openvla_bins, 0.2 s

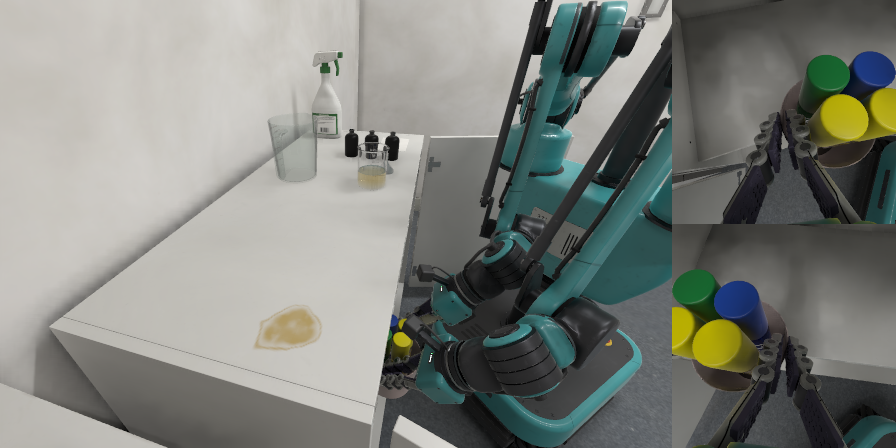R 131 222 641, -62 60 50, 32 -38 87, 5. L 91 274 559, -51 44 74, 42 -63 66, 7. Camera 1123, -2 -85 -53

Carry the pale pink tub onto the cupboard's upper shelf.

103 130 145 128 128 128 0 102 130 145 128 128 128 0
